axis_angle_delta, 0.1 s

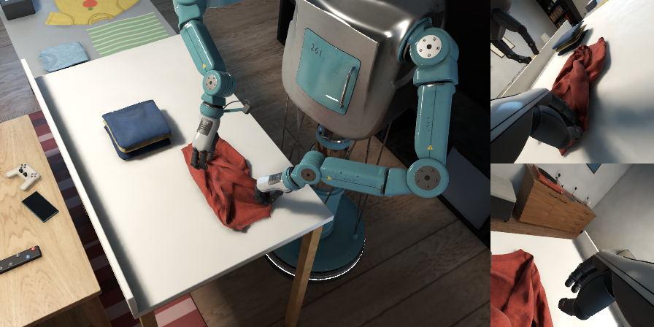R 499 -71 137, 0 0 -100, 93 36 0, 22, tips 15 29 124, 21 65 126, 4 65 126. L 395 80 15, 0 -1 -100, -63 78 0, 0, tips 17 -43 122, 22 -56 125, 5 -50 122. Base. Camera 1027 643 1171, -45 -47 -76, -75 66 3

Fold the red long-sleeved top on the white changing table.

right position: 0.7 1.4 -0.3; rotation: 0.02 0.05 1.00 9.0; gripper: 2.2; thumb: 0.0 0.0 0.0; index: 0.0 0.1 0.0; middle: 0.0 0.0 0.0
left position: -0.1 0.0 -0.2; rotation: 0.84 0.55 -0.05 0.2; thumb: 0.4 -3.2 -1.8; index: -0.3 2.4 -1.2; middle: -0.1 0.6 -0.4
base: 0.0 0.0 0.0
